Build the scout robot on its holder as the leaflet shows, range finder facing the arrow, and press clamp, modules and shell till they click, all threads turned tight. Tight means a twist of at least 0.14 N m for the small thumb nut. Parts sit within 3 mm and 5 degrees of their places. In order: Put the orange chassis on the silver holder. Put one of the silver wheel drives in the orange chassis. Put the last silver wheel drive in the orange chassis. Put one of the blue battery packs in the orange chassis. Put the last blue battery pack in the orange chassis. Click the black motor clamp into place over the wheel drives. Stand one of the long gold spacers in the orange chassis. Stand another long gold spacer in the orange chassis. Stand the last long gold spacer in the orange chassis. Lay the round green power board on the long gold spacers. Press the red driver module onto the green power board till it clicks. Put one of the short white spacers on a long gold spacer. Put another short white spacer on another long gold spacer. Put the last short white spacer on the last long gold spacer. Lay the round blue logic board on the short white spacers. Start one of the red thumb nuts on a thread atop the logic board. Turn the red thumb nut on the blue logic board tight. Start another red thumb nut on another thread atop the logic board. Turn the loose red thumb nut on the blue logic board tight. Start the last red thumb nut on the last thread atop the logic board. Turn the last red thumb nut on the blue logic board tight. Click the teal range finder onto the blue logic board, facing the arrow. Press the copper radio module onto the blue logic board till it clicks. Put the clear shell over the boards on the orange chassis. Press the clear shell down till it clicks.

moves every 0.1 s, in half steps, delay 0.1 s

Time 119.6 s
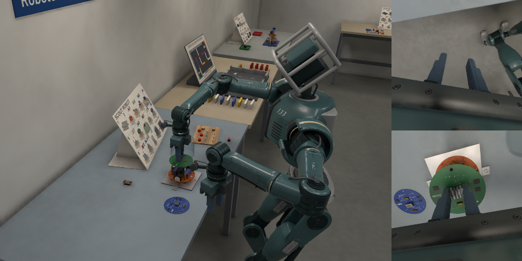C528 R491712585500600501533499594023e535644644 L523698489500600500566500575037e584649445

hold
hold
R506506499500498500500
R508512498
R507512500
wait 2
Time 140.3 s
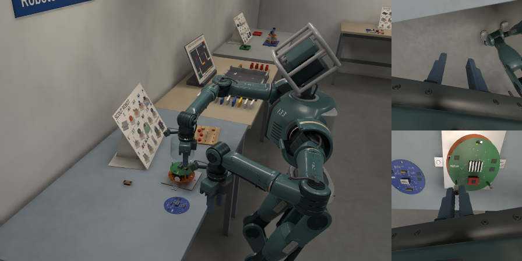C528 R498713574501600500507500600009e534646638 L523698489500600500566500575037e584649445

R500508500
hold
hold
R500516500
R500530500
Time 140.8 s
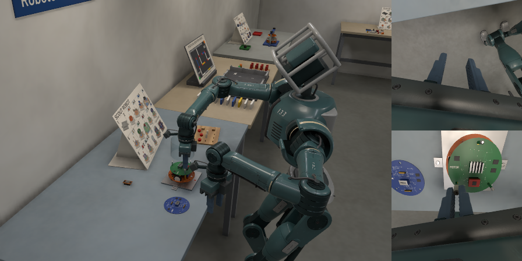C528 R498715574501600500507500600009e534647638 L523698489500600500566500575037e584649445

R500530500
R500520500
R500510500
hold
hold
R500504500500500500510
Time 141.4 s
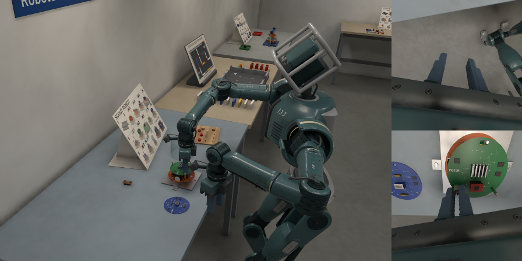C528 R498720574501600500507500600009e534650638 L523698489500600500566500575037e584649445

R500504500500500500507
hold
hold
hold
hold
R500478500
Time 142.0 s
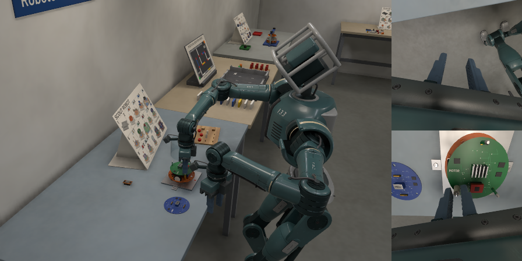C528 R498720574501600500507500600016e534650638 L523698489500600500566500575037e584649445

R502458504
R506456526500504500500
R511468551500508500500
R518480580500514500500
R523490598500518500500
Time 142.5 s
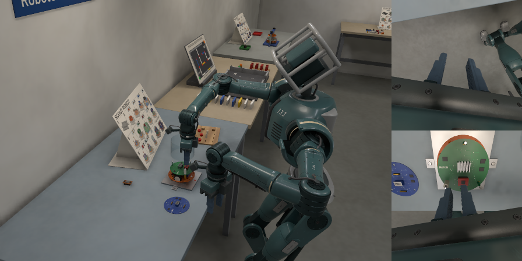C528 R500712583500600500513500599016e536644649 L523698489500600500566500575037e584649445

R525494606500518500500
R525496606501518498500
R526496607501518498500e540488590
R526496607501518498500e549484589
R526494607500518500500
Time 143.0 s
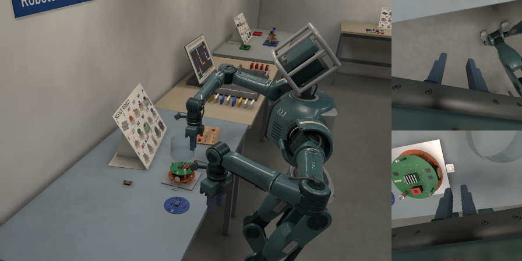C528 R507710611500600500529500596016e546641674 L523698489500600500566500575037e584649445

R526496607501518498500
R526496607501518498500
R526496607501518498500
R526494607500518500500
R526494607500518500500
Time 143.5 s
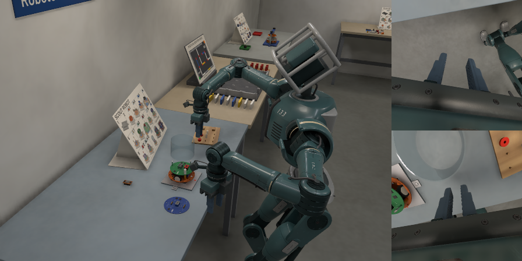C528 R513709639500600500544500590016e563642695 L523698489500600500566500575037e584649445

R525496606501518498500
R525496606503518499500
R526496607503518499500e578506541
R527500603500516500500
R521518587500514500500
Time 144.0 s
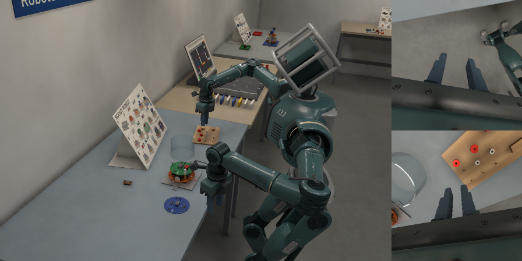C528 R520708667500600500558500581016e584645707 L523698489500600500566500575037e584649445

R515540566501512498500
R509552540
R505548518
R502530504502500501500
hold
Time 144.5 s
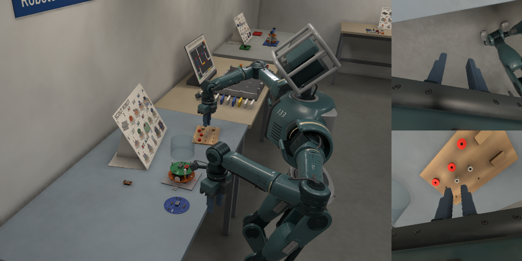C528 R523718677500600500562500578016e589649709 L523698489500600500566500575037e584649445

hold
hold
R500518500500502500503
R501538498
R501550498
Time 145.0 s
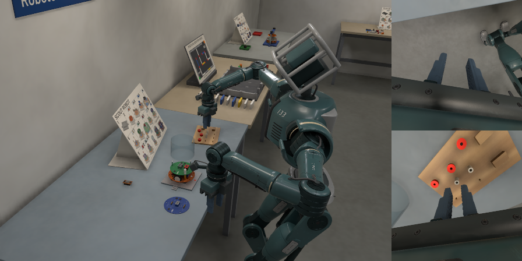C528 R523722677500600500563500577019e588650709 L523698489500600500566500575037e584649445

R501548498
R501542498
R501534498
R500518500
Re500492500
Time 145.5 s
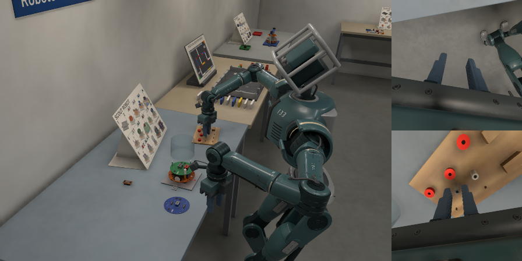C528 R523732676500600500563500577019e586652708 L523698489500600500566500575037e584649445

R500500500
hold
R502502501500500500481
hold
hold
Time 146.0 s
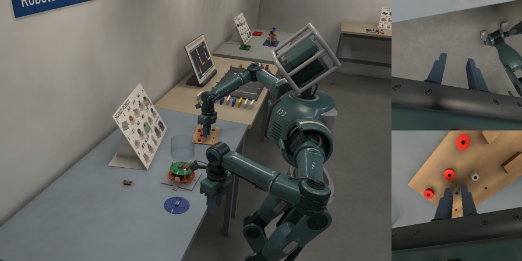C528 R523732676500600500563500577010e586651708 L523698489500600500566500575037e584649445

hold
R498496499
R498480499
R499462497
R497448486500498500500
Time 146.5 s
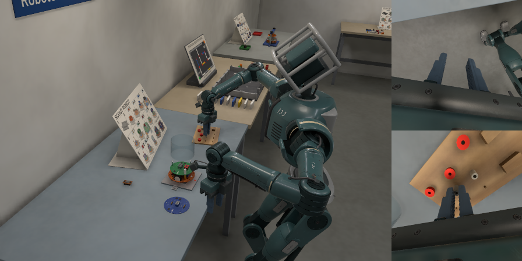C528 R523728676500600500563500577010e587650708 L523698489500600500566500575037e584649445

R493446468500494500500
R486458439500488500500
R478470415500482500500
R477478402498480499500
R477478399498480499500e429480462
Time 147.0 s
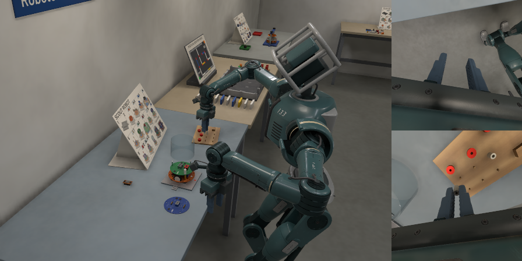C528 R519718659500600500554500584010e577647704 L523698489500600500566500575037e584649445

R478478400500480500500e432478458
R477478399499480502500e430478450
R477480399499480502500
R475480401500480500500
R478480400500480500500
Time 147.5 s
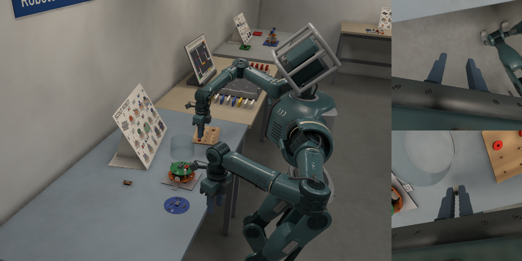C528 R513712633500600500537500593010e559642691 L523698489500600500566500575037e584649445

R478478400499480502500
R477478399499480502500
R477480399498480499500
R478480400498480499500e453488420
R477482402499478502500
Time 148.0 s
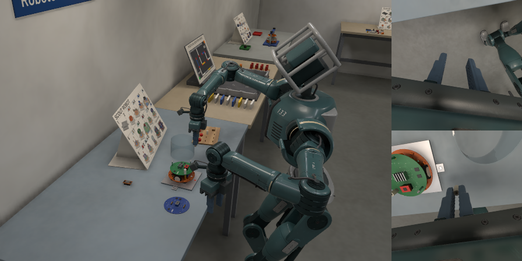C528 R507707607500600500520500598010e544639671 L523698489500600500566500575037e584648445

R478488408499480502500
R481504417500484500500
R487522448499490502500
R494534477499494502500
R499526494
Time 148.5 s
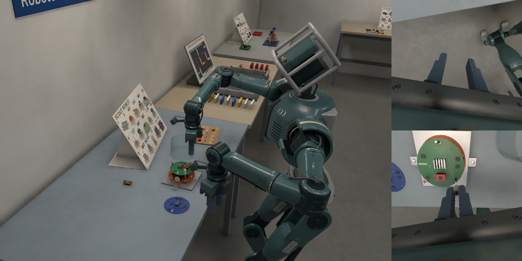C528 R503709590500600500507500600010e538642656 L523698489500600500566500575037e584648445

hold
hold
hold
R501504503
R501506503
R501510503
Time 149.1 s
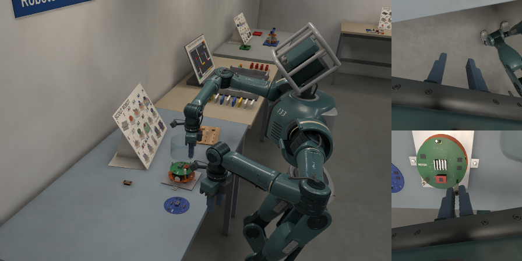C528 R503711590500600500507500600010e538642656 L523698489500600500566500575037e584648445

R500514500
R500516500
R500514500
hold
hold
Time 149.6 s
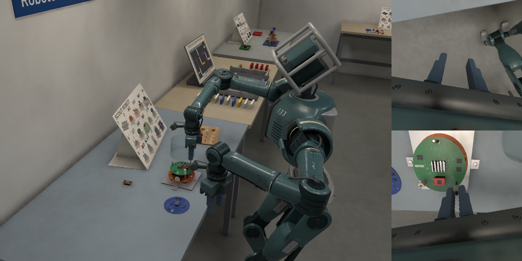C528 R503714590500600500507501600010e537644656 L523698489500600500566500575037e584648445

R500500500
hold
R500502500
R500516500
R500528500
R500530500
R500520500
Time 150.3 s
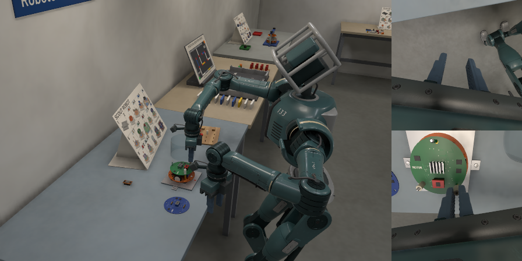C528 R503718590500600500507500600010e537646656 L523698489500600500566500575037e584648445

R500510500
hold
hold
R500502500500500500510
R500502500500500500507
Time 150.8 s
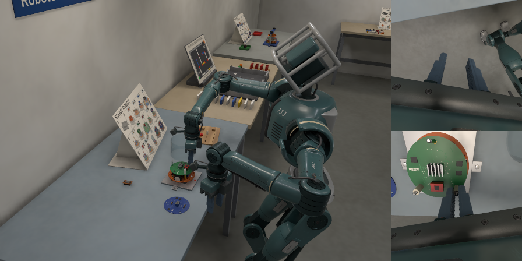C528 R503720590500600500507501600011e537647656 L523698489500600500566500575037e584648445

hold
hold
hold
hold
R500480500
R501460506500502500500
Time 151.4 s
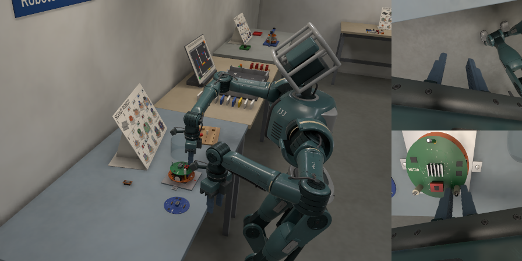C528 R503719590500600499507501600017e537647656 L523698489500600500566500575037e584648445

R507458529500508500500
R512472557500514500500
R518486584500522500500
R522494600500526500500e540484583
R523498605501528498500
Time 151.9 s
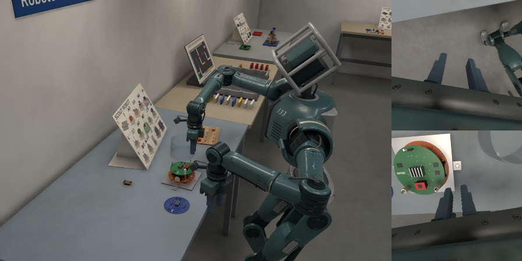C528 R507712606499600500522501598017e543642671 L523698489500600500566500575037e584648445

R523498605501528498500
R525500606501528498500
R523498608500528500500
R522498607500526500500
R522498607501526498500
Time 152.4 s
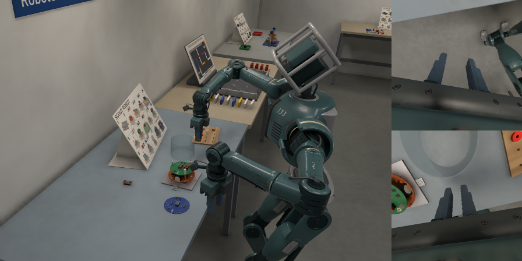C528 R513712634499600500545501589017e560642692 L523698489500600500566500575037e584648445

R525498606501528498500
R525498606501528498500e573502550
R525498606501528498500
R522498607500528500500
R522498607500526500500
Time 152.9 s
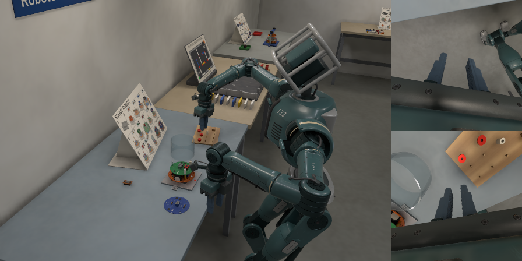C528 R519711662500600500566500575017e580644705 L523698489500600500566500575037e584649445

R523500605501526498500
R523508601501526498500
R520518588503524499500
R513532559503516499500
R507540529
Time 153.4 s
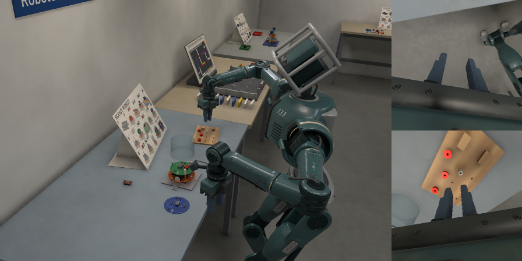C528 R524715686500600500580500559017e594649710 L523698489500600500566500575037e584649445

R502530508500502500500
hold
hold
hold
R501518498500500500503
R501538498
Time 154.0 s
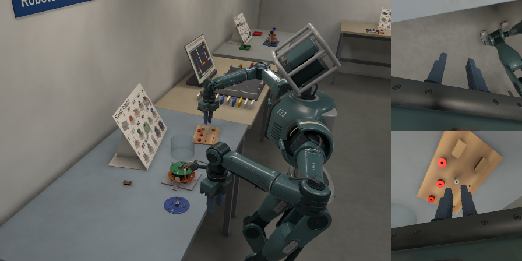C528 R524719687500600500581500559017e594650710 L523698489500600500566500575037e584649445

R501550498e489504498
R501550498e488500497
R501542498
R500532500
R500518500
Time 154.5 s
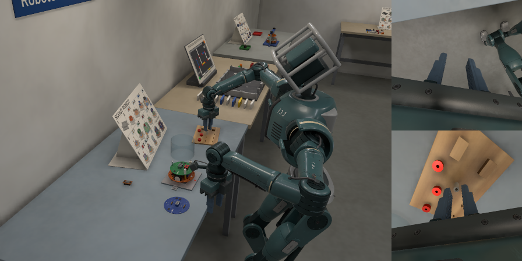C528 R524731686500600500581500558020e591651710 L523698489500600500566500575037e584649445

hold
hold
R500498500500498500500
hold
R500500500
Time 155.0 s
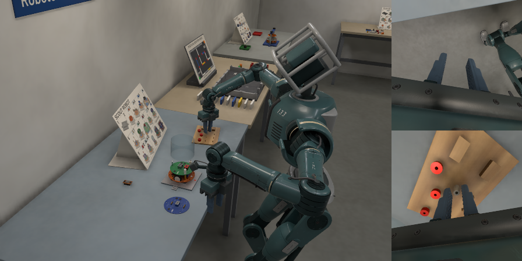C528 R524732686500600500581500559020e591651710 L523698489500600500566500575037e584649445

R500500500500500500481
hold
hold
hold
R500496500
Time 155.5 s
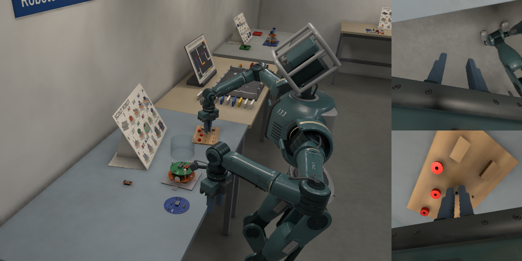C528 R524732686500600500581500559010e591651710 L523698489500600500566500575037e584649445

R500478500
R499458497
R495444489
R489438478500498500500
R478444451500496500500
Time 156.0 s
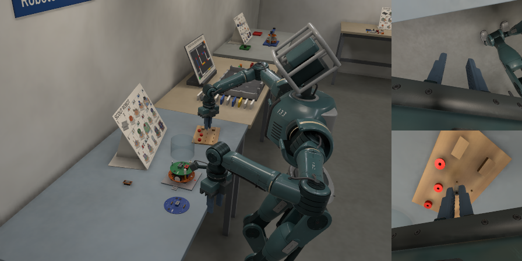C528 R524723685500600500581500559010e592650710 L523698489500600500566500575037e584649445

R469454425500492500500
R461466408500490500500e433472474
R457474400500490500500
R456476398500490500500
R457478396498490499500
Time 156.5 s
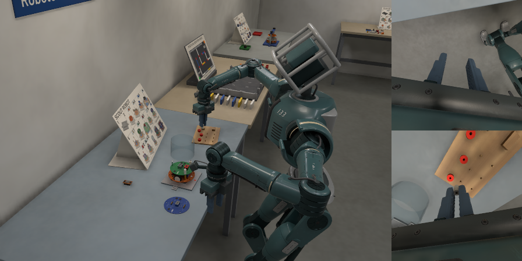C528 R515713664500600501576499565010e575643702 L523698489500600500566500575037e584649445

R457478396497490501500
R454478396499490502500
R454476396499490502500
R454476396499490502500e430478426
R456478398499490502500
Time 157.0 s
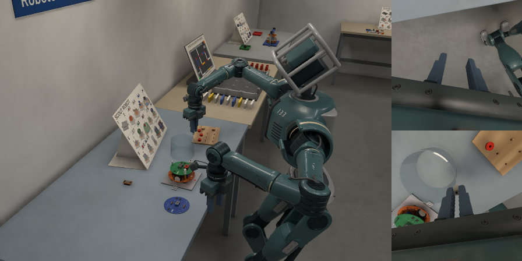C528 R503707636500600500569500572009e555639686 L523698489500600500566500575037e584649445

R456476398499488502500
R456476398500488500500
R456476398500490500500
R456478398499490502500
R458480399499490502500
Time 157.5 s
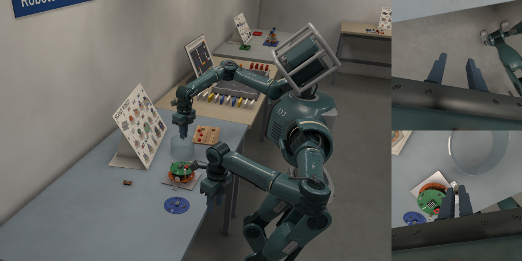C528 R492700610500600500562500578009e541637662 L523698489500600500566500575037e584648445

R460490403499490502500
R464506415501492503500
R474530442502494501500
R487550469
R494556491499498502500
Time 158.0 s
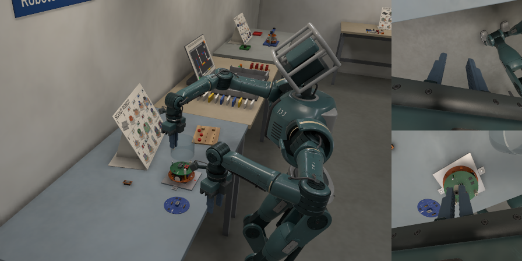C528 R483702588500600500556499583009e535642642 L523698489500600500566500575037e584648445

R498548499
R501530503
hold
hold
hold
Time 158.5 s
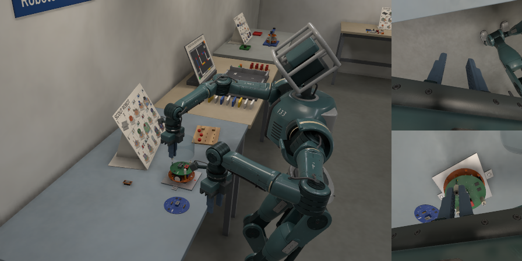C528 R483711588499600500556501583009e534645642 L523698489500600500566500575037e584648445

R498502499
R498504499
R501510498
R500512500
R500514500
R500512500
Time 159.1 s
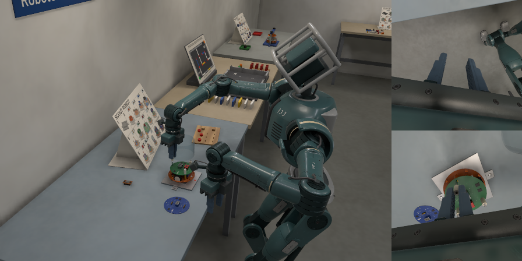C528 R483713588500600500556500583009e534647642 L523698489500600500566500575037e584649445

R500508500
hold
hold
hold
R500516500
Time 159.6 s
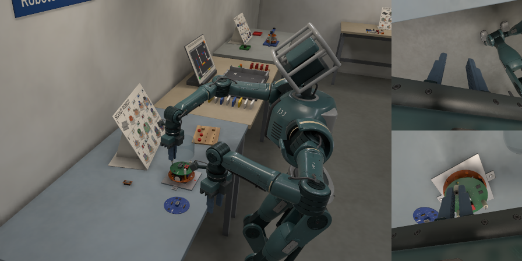C528 R483714588500600500556501583009e534647642 L523698489500600500566500575037e584649445

R500530500
R500530500
R500520500
hold
R500504500
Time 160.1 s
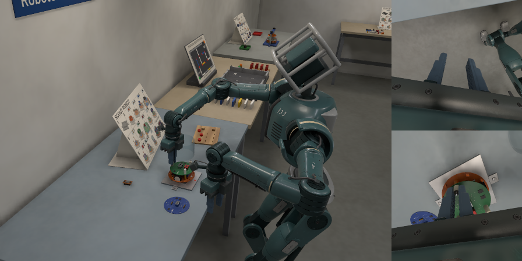C528 R483720588500600500556501583009e534650641 L523698489500600500566500575037e584648445

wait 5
R501502498
hold
hold
R500502500500500500510
R500502500500500500507
hold
hold
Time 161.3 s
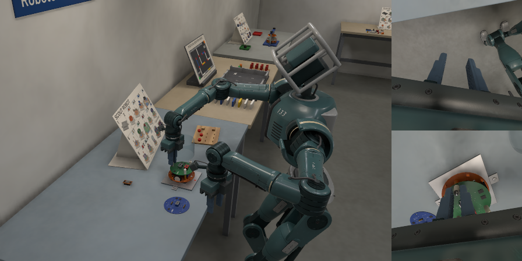C528 R483720588499600500556500583016e534650641 L523698489500600500566500575037e584649445

R500500500
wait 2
R500478500 L489508517500496500493
R502458504 L475518536500492500500
R513454523500504500500 L462530556500488500500
R528464548500508500500 L454536568500484500500
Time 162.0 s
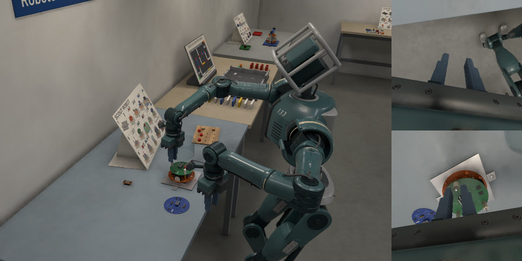C528 R484714589499600500557500582016e535647644 L518701495500600500562500578030e577646448

R541474571498510499500 L448538576500482500500
R551480588499512497500e530466598 L447538578500482500500
R556484596501512498500e540470602 L446538579499482502500
R557486594501512498500 L447538578499482502500
R558486595499514497500 L447540578501482503500
